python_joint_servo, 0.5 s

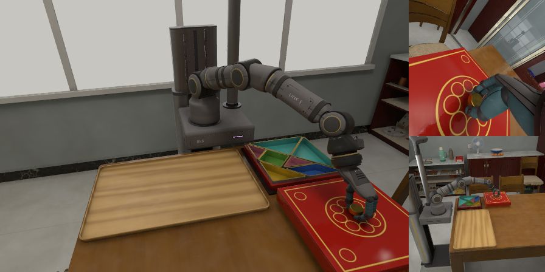R joints -23 63 2 44 -21 39 32, 671 250 862, 0 0 -100, 100 8 0, 17, tips 13 23 104, 21 53 105, 6 52 105. Torso joints 504. Base. Camera 1038 -177 1324, -87 15 -48, 19 98 -4
arm.servo_j([-0.409, 1.105, 0.037, 0.772, -0.375, 0.679, 0.555])
arm.gripper.move(0.017)
arm.move_thumb(0.013, 0.023, 0.104)
arm.move_index(0.021, 0.053, 0.105)
arm.move_middle(0.006, 0.052, 0.105)
torso.move(0.504)
base.move(0.000, 0.000, 0.000)

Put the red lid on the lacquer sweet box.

arm.servo_j([-0.552, 0.620, -0.062, 1.439, -0.445, 0.529, 0.753])
arm.gripper.move(0.002)
arm.move_thumb(0.015, 0.041, 0.099)
arm.move_index(0.018, 0.044, 0.103)
arm.move_middle(0.005, 0.044, 0.102)
